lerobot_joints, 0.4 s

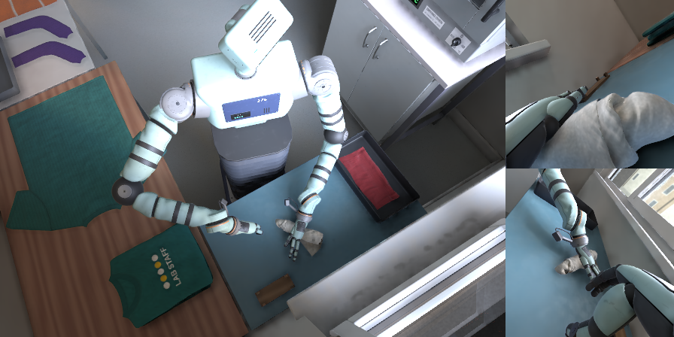R joints 67 57 -80 109 90 -43 7, 431 -92 128, 0 0 -100, 34 94 0, 52, tips 13 7 104, 18 72 105, 4 72 106. L joints 18 22 -39 85 11 -25 44, 495 66 -16, 31 -34 -89, -87 28 -41, 26, tips 47 -86 65, 22 -120 81, 3 -129 86. Torso joints 312. Base. Camera 598 -80 1258, -33 4 -94, 21 98 -3
{"right_j1.pos": 67.1, "right_j2.pos": 57.1, "right_j3.pos": -79.5, "right_j4.pos": 108.6, "right_j5.pos": 89.6, "right_j6.pos": -43.2, "right_j7.pos": 6.7, "right_grip.pos": 65, "right_thumb_x.pos": 12.9, "right_thumb_y.pos": 7.2, "right_thumb_z.pos": 104.1, "right_index_x.pos": 17.5, "right_index_y.pos": 71.6, "right_index_z.pos": 105.4, "right_middle_x.pos": 3.7, "right_middle_y.pos": 72.0, "right_middle_z.pos": 105.6, "left_j1.pos": 18.0, "left_j2.pos": 21.9, "left_j3.pos": -38.6, "left_j4.pos": 84.9, "left_j5.pos": 11.5, "left_j6.pos": -25.1, "left_j7.pos": 43.8, "left_grip.pos": 32, "left_thumb_x.pos": 46.9, "left_thumb_y.pos": -86.0, "left_thumb_z.pos": 64.7, "left_index_x.pos": 22.4, "left_index_y.pos": -120.2, "left_index_z.pos": 81.1, "left_middle_x.pos": 3.4, "left_middle_y.pos": -128.7, "left_middle_z.pos": 85.9, "t1.pos": 312.4, "forward.pos": 0.0, "left.pos": 0.0, "turn_left.pos": 0.0}

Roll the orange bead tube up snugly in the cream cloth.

{"right_j1.pos": 67.1, "right_j2.pos": 57.2, "right_j3.pos": -79.5, "right_j4.pos": 109.1, "right_j5.pos": 89.3, "right_j6.pos": -43.3, "right_j7.pos": 7.2, "right_grip.pos": 64, "right_thumb_x.pos": 12.8, "right_thumb_y.pos": 7.0, "right_thumb_z.pos": 104.1, "right_index_x.pos": 17.5, "right_index_y.pos": 72.1, "right_index_z.pos": 105.5, "right_middle_x.pos": 3.7, "right_middle_y.pos": 72.1, "right_middle_z.pos": 105.6, "left_j1.pos": 21.1, "left_j2.pos": 22.1, "left_j3.pos": -39.1, "left_j4.pos": 88.1, "left_j5.pos": 12.3, "left_j6.pos": -31.0, "left_j7.pos": 47.9, "left_grip.pos": 32, "left_thumb_x.pos": 46.4, "left_thumb_y.pos": -87.2, "left_thumb_z.pos": 62.9, "left_index_x.pos": 22.5, "left_index_y.pos": -120.1, "left_index_z.pos": 81.2, "left_middle_x.pos": 3.3, "left_middle_y.pos": -128.6, "left_middle_z.pos": 86.0, "t1.pos": 312.1, "forward.pos": 0.0, "left.pos": -0.2, "turn_left.pos": 0.0}
